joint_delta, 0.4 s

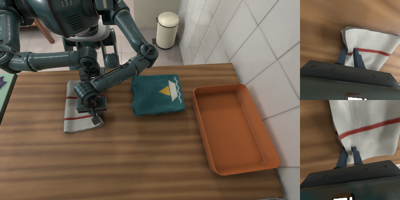R joints 85 -11 -88 81 -96 101 -94, 360 121 15, 2 -15 -99, 11 -98 15, 19. L joints 74 33 -70 89 81 -94 -121, 510 130 15, 1 -15 -99, 10 -98 15, 22. Torso joints 260. Base. Camera 751 349 665, -41 6 -91, 7 100 3

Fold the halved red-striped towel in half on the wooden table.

R498504498502500500501493 L496497501495501505498494 B500500500
